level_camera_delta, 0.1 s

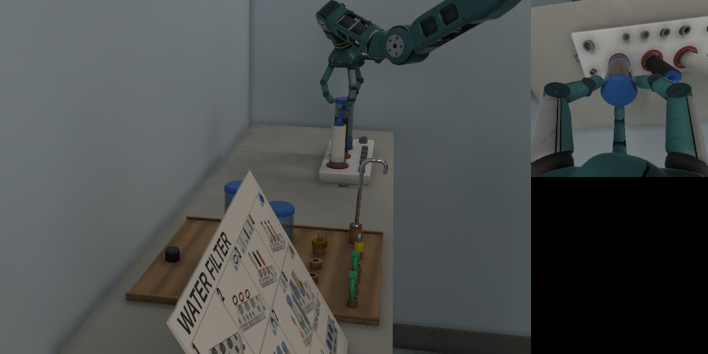R 225 383 1873, 0 100 0, -72 0 -69, 56, tips 0 -36 152, 32 18 152, -31 18 152. Base. Camera 554, 0 31 95, 100 -1 0

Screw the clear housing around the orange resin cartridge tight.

R501500500500444500501t500501500i500500500m500500500 B500500500
